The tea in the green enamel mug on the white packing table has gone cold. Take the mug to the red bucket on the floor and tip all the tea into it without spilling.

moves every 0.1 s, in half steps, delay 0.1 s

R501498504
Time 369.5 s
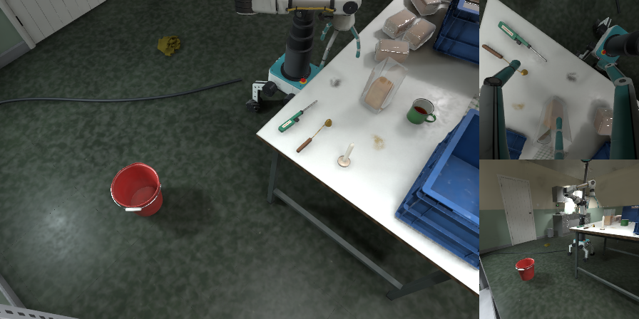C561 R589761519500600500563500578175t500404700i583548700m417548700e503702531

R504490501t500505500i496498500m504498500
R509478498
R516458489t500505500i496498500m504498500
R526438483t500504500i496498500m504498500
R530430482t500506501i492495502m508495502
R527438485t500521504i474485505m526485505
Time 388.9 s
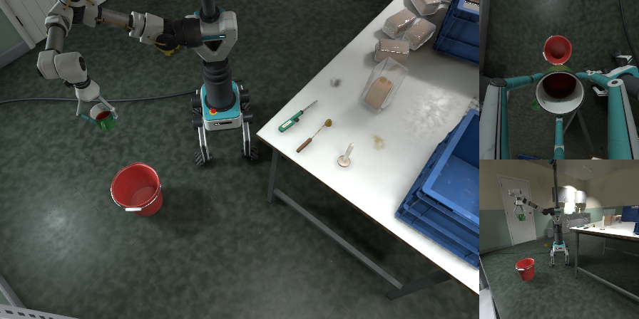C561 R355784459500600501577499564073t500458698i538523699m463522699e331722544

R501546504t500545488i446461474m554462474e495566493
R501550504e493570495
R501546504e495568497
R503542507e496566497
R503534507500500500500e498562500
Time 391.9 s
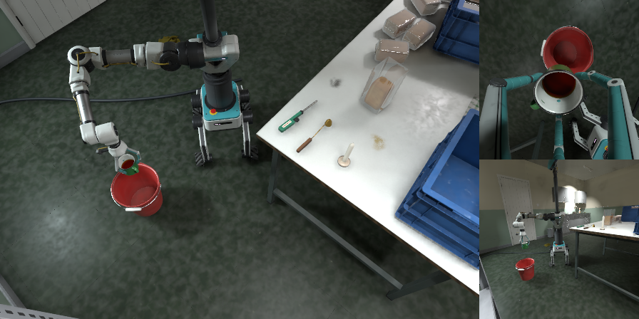C561 R350885455500600500518500598073t500457699i538521699m462520699e319783533

R478642485489466502500
R476640485479466502500
R474636487469468500500
R471630484459476500500
R467624483453486499500
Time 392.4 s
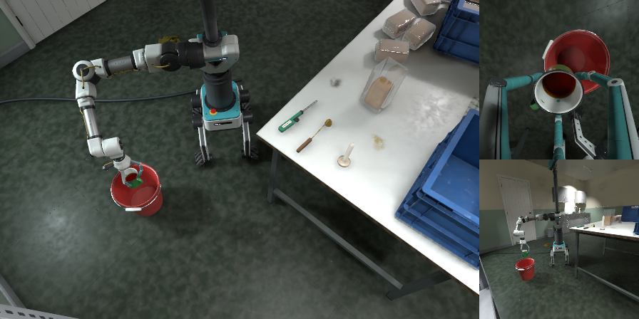C561 R346912452501600492497508600073t500456699i537521699m462520699e319794531

R465616481449492498500
R463604480447496498500
R467576483447500498500
R476548489448500496500i447463475m553464475
R487520495456500497500e502530521
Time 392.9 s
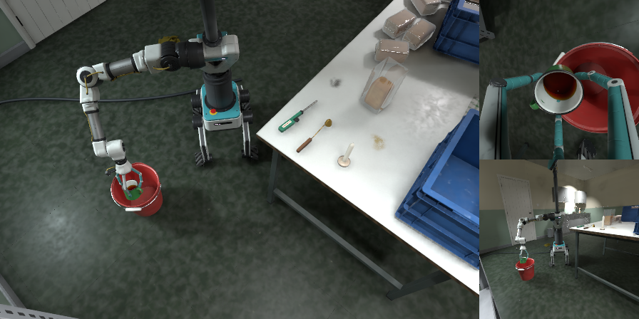C561 R340935445504592461491539592073t500457699i537521699m462520699e320802533

R496502499464500497500e502528531
R502490502472500498500e500532541
R502488509476502499500t500551484i442467475m559468475e501532545
R500484508476502499500e502528541
R502482511468502498500e503528535
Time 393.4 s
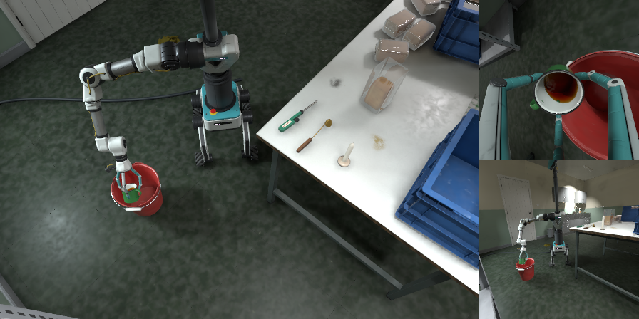C561 R338937443507579439492561578073t500458698i537522699m463522699e320807540

R504480511460502498500e505532538
R505482515460500496500
R504482513462500496500
R504484511466500497500
R504486511468500498500
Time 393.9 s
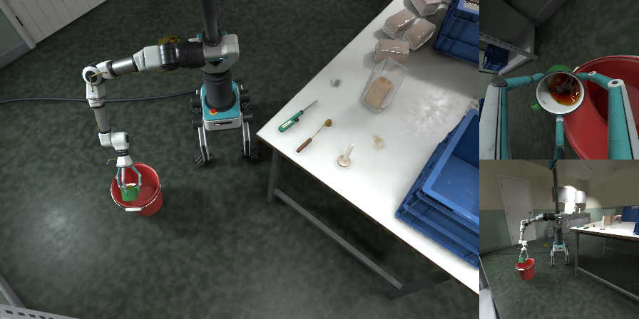C561 R337933444508561421494579561073t500459698i537523699m463523699e321812547

R502486511470500498500
R502488513470500498500
R502488513470500498500
R500488512470500498500
R500488510470500498500
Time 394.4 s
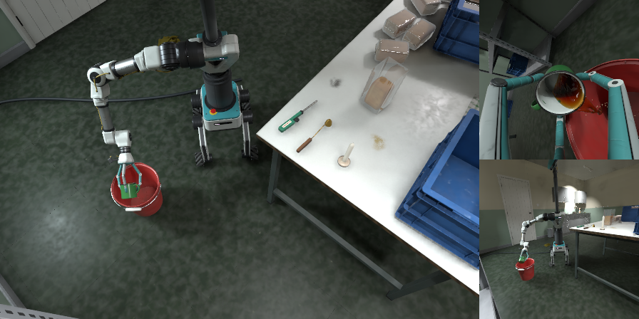C561 R337931445508546411495589545073t500459698i538523699m463524699e322818551

R500488510470500498500
R502490513470500498500
R502490513470500498500
R502488513470500498500
R502486513470500498500
